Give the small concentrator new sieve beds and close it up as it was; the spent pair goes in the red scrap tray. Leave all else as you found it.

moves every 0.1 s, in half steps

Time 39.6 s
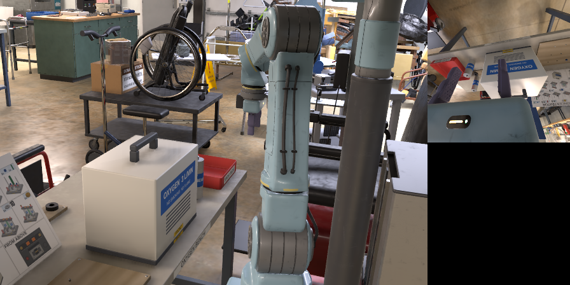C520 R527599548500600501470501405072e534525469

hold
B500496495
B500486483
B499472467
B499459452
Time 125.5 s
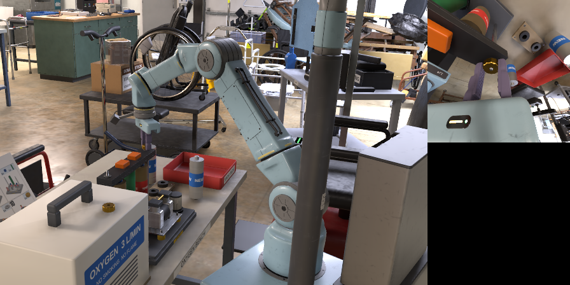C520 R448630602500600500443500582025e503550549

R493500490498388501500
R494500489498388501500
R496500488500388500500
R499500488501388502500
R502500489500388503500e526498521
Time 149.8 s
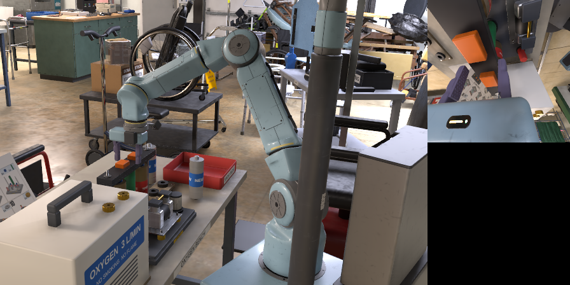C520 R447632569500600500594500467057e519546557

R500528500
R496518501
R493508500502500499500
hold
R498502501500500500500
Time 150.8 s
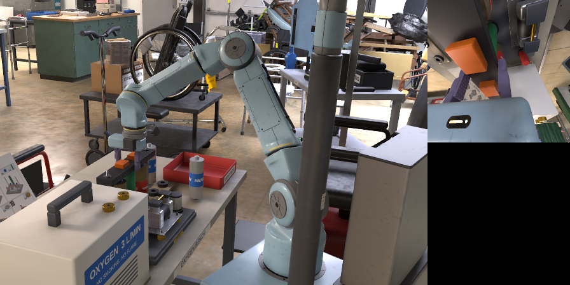C520 R446636570500600500594500467048e517548558

R500500500500500500460
R500500500500500500490
R500500500500500500490
R500498500500500500490
R500488500
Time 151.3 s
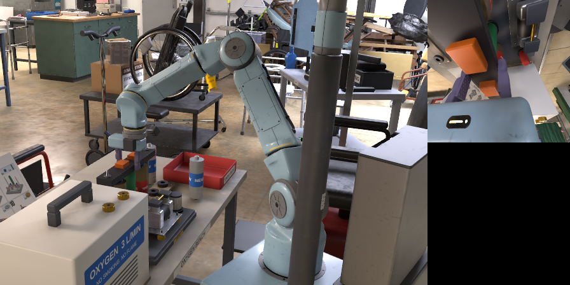C520 R446636570500600500594500467048e517548558

R500476500
R500464500
R499454498
R496454491
R490458480
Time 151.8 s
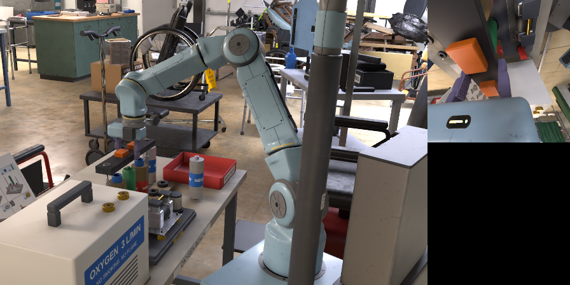C520 R446627569500600500594500466048e519545555

R478460457
R468458437
R460460423
R457462415e472496469
R456468411e468498471
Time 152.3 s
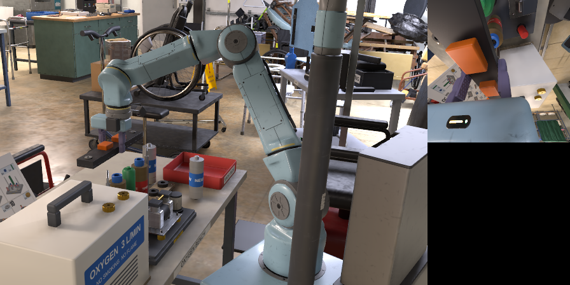C520 R436616552500600500594500467048e514542547

R456476408e464502469
R458484407
R458490404
R458494404
R459496405
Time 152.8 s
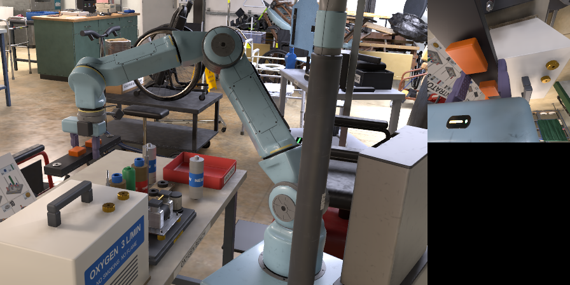C520 R425612526500600500594500467048e503544537

R463502403
R469510401
R474520402
R479528406
R482534406e456524465
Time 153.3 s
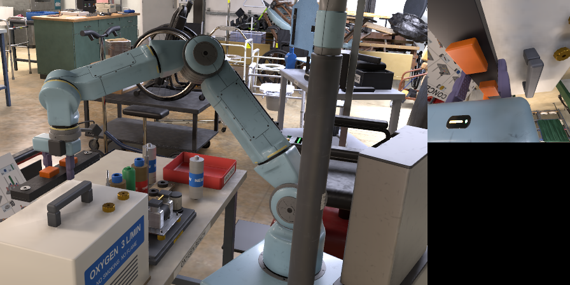C520 R416616500500600500594500467048e491549527

R486538411e459526468
R491532432
R496524451
R498518477
R498514494
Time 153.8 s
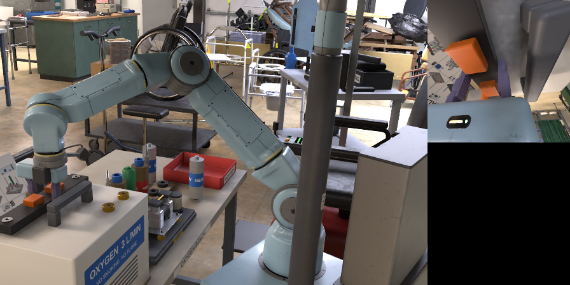C520 R413625483500600500594500467048e483554520

R500506500
hold
hold
R500498500
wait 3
R500500500500500500512
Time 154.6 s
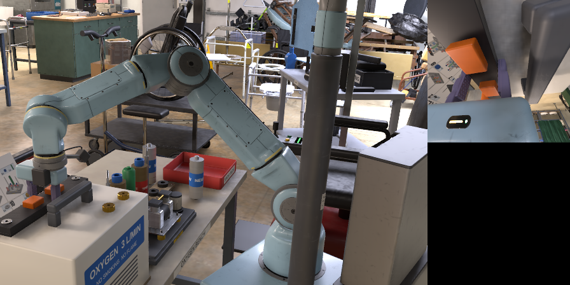C520 R413625483500600499594500467048e483554520

hold
hold
hold
R500498500
R504492499
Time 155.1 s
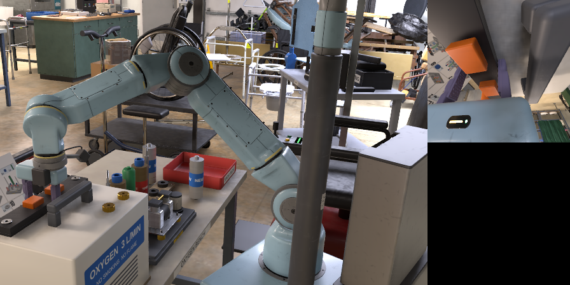C520 R413625483500600499594500467060e483554520

R507476500
R505452504
R501436514
R498434534
R500442557
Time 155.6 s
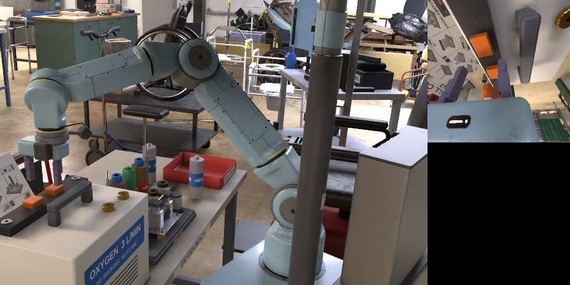C520 R414611488500600500594500467060e488549520

R505458581
R513476595
R523494598
R532508596
R538520594e543486548
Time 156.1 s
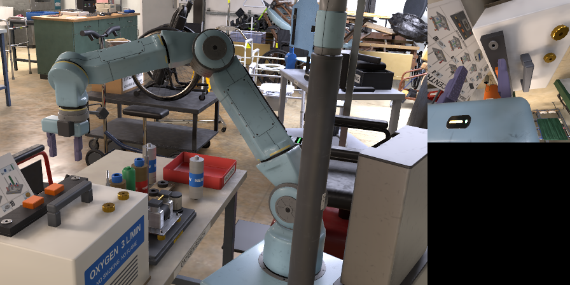C520 R420608514500600500594500467060e498545530

R541528592e542490546
R543534588e541490542
R544538582e539492536
R544546582e535496536
R543554581e530502537
